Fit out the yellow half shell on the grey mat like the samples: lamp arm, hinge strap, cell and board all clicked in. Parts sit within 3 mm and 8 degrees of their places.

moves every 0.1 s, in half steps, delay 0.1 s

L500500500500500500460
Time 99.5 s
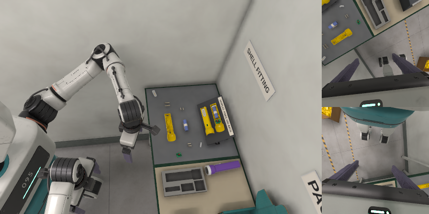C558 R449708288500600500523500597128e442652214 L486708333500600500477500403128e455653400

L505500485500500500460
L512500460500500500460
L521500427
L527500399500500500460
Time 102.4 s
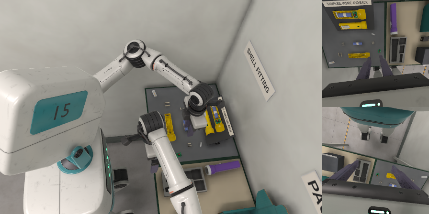C558 R502708324500600500476500597128e529652254 L542708352500600500525500403032e486648401

R498500498 L498498498 B500500509
B498500519
B499500533
R499500504 B500500545
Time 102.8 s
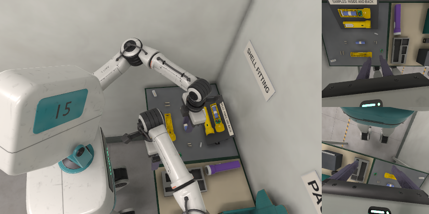C558 R501708327500600500471500596128e532652258 L540708357500600500529500404032e483648403

L500500502 B501500554
L498500502 B501500562
B501500569
B500500574
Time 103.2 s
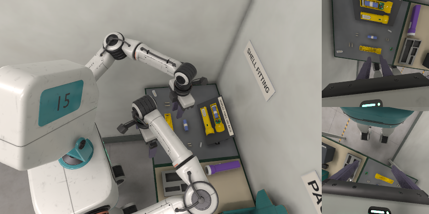C558 R495708339500600500455500589128e536652275 L528708375500600500545500411032e466648411

B500500576
B500500576
L500500500 B500500575
B500500572
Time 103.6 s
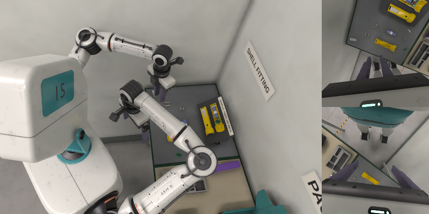C558 R484708353500600500436500577128e539652300 L507708395500600500564500423032e439648416

B500500567
B500500560
B500500551
B500500540
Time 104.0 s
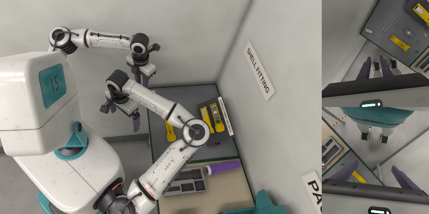C558 R472708362500600500422500563128e536652322 L487708409500600500578500438032e414648415

B500500529
L502500498 B500500517
R502500498 L504500499
hold
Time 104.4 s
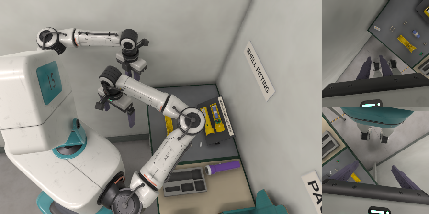C558 R467708365500600500417500556128e533652332 L478708412500600500583500444032e403648413

hold
hold
R509508506502512500460 L503506505500496500500
R522516511504526501460 L511514508502490500500
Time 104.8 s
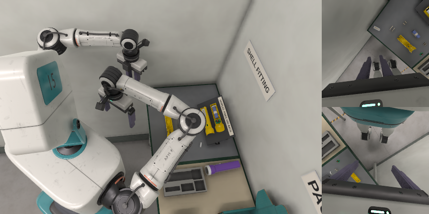C558 R467708365500600500418500557128e534652331 L479708412500600500583500444032e404648412

R536524516506540501460 L518524514502484500500
R543530519507550504500 L521530519502478500500
R548534522509556504460 L520532521502476500500
R548534522509558504460 L521534519502478500500
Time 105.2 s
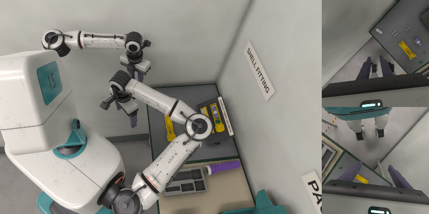C558 R474713368499600504437496577101e539654328 L482712415500600501589501454032e407650412

R548534524509558506462 L522532521504478501500
R548532524509558508500 L522532521504476499500
R548532522509558508500 L522534521502476498500
R548532522509558508500 L522532521502476498500
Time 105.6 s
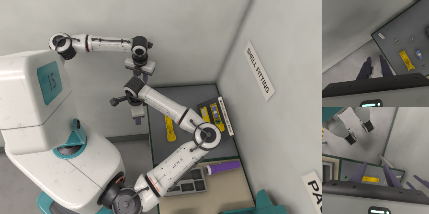C558 R486721374498599512482487598052e546658321 L487721420499600503596502472032e412653412

R548532522510558510500 L521532519502476500500
R548532522510556512500e525516466 L521532519504478501500
R548530522508556512500 L522534521504478499500
R548530522508558512500 L522532521504476499500e526514491
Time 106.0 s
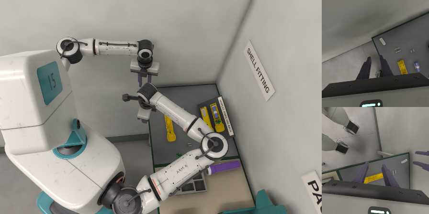C558 R497728379497598520526481595050e552662314 L492728424498600505599503489032e418657411

R548530522507556514500 L522532521502476498500e527512489
R548530522509556516500 L523532519502478498500
R548530524509556516500 L520532521504478499500
R548530522509556518500 L522534521504476499500
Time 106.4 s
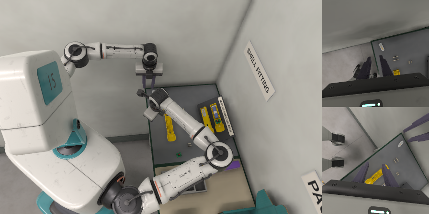C558 R507735384496596527565482574050e557667308 L496735429497600506600502507032e424660409

R548530522509556518500 L523536519504476499500
R548532522507554518500 L523536519504478499500
R548536522506554520500 L520540521504478499500
R545538520508550520500 L520544521502478498500
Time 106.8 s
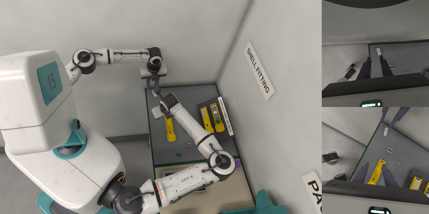C558 R517742389495594534591490540050e560674303 L501743434496600509597501525032e431666406

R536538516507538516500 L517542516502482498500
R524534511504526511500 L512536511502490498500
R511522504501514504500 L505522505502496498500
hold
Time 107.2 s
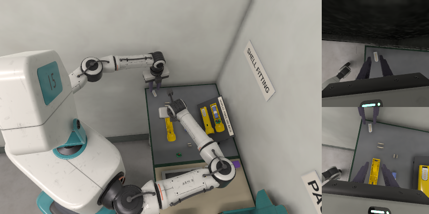C558 R525750392494592538599500514050e561680299 L504751436496599509593500536032e438674402

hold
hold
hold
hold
